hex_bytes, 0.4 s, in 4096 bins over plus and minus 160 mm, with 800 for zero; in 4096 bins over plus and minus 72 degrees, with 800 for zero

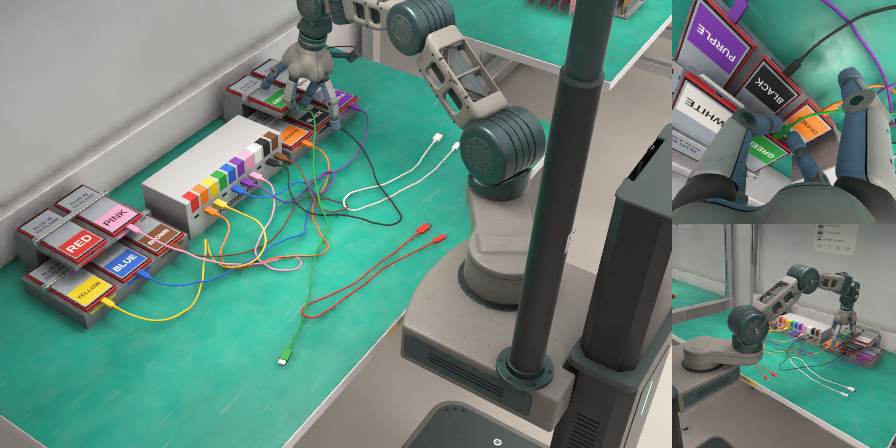R -81 1102 1722, -18 98 7, -58 -5 -82, 12, tips 0 -15 157, 98 0 156, 0 17 158, -98 0 156. Base. Camera 1201, 0 64 77, 100 0 0

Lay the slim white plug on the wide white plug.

97B80C711800800800D8E80079B8108B980079180083C80072580077D800800800
